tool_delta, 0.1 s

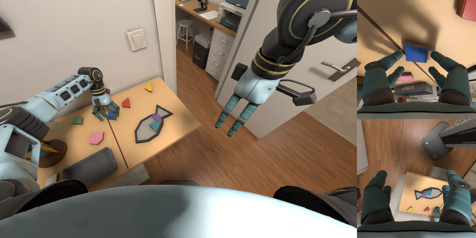R 162 272 191, 0 100 0, -65 0 -76, 112, tips 19 -66 131, 19 66 131, -19 66 131, -19 -66 131. L -378 547 353, 2 93 -38, 100 0 6, 54, tips 19 35 131, 19 -35 131, -19 -35 131, -19 35 131. Base. Camera 572, 0 85 52, 100 0 0

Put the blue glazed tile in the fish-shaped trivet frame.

R500500500500500500500m500500500 L500500500500500500490t500494500i500508499m500508499r500492499 B500500500
